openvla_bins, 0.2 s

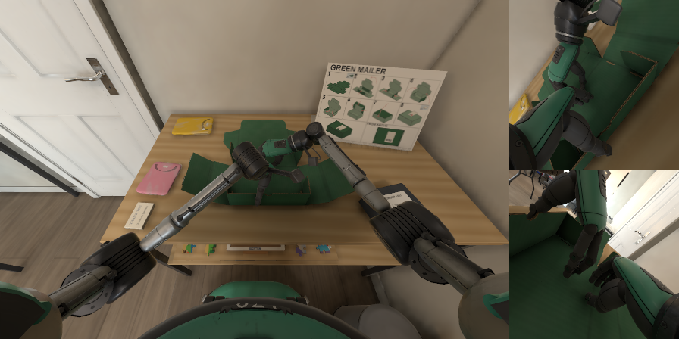R 34 -10 648, -33 58 75, -94 -20 -26, 20, tips 15 30 124, 21 65 126, 4 65 125, -12 65 122, -28 67 109. L 26 65 556, -6 74 67, -32 62 -72, 96, tips 16 9 123, 21 -106 124, 4 -106 125, -13 -106 121, -28 -104 102. Base. Head 1 45. Camera 518, 0 -63 -77

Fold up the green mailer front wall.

128 128 128 128 128 128 99 128 128 128 128 128 128 128 128 128 128 128 128 128 128 128 128 132 134 101 121 134 233 128 127 128 128 128 128 128 128 128 128 128 128 128 128 128 128 128 128 128 128
